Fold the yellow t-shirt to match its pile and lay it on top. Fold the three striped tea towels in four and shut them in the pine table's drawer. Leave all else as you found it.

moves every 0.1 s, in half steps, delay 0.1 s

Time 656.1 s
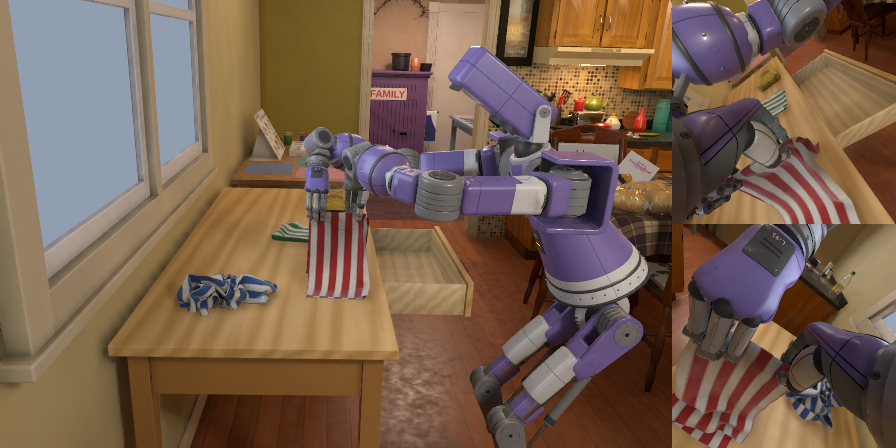C518 R493613624500600495498495400002t516542622i521558625m504559624r487556622e555587674 L520613624500600504505504400001t516456622i520440624m504441624r487442621e557574536

R514440500 L512438500
R514442500m500497499 L514442500
R512442500 L512442500
R510452500 L510452500
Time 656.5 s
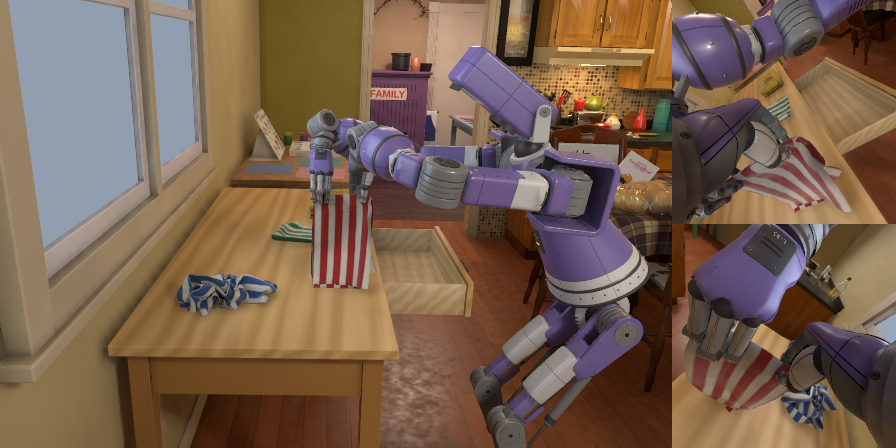C518 R496600624500600495498495400002t516542622i521558625m504559624r487556622e555581674 L523600624500600504505504400001t516456622i520440624m504441624r487442621e558567536

R508466500 L508466500
R504484500 L504482500
R502494500
L500500500
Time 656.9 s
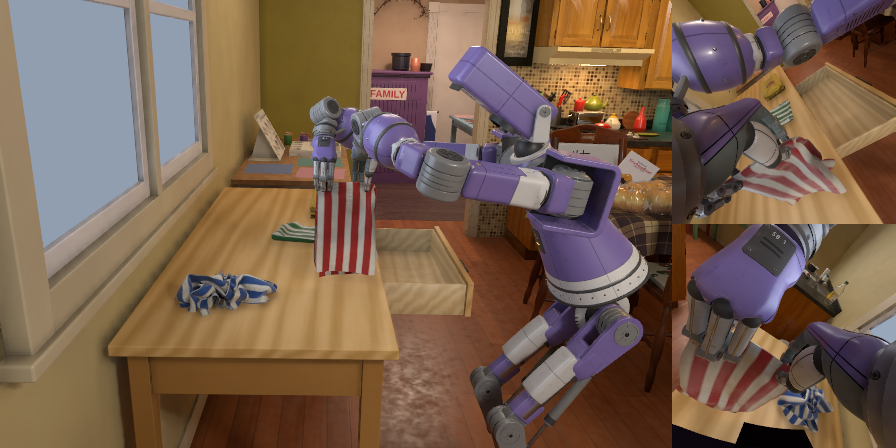C518 R497594624500600495498495400002t516542622i521558625m504559624r487556622e555579674 L524594624500600504505504400001t516456622i520440624m504441624r487442621e558565536

R500500500
hold
hold
hold
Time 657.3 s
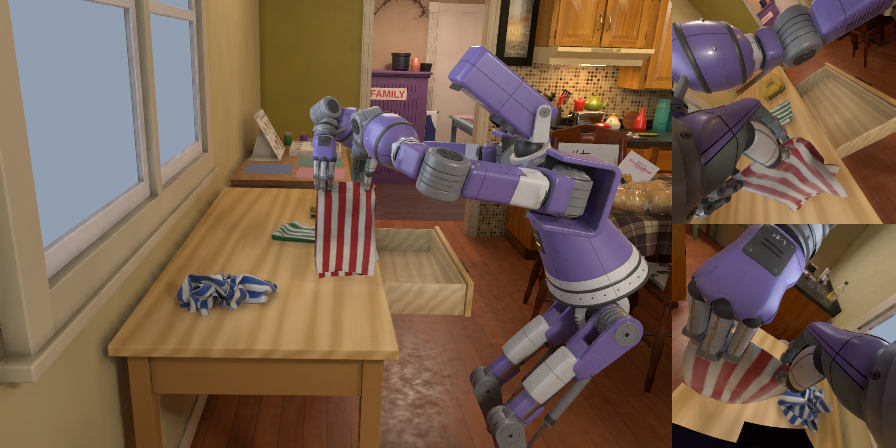C518 R497594624500600495498495400002t516542622i521558625m504559624r487556622e555579674 L524594624500600504505504400001t516456622i520440624m504441624r487442621e558565536

hold
hold
hold
hold
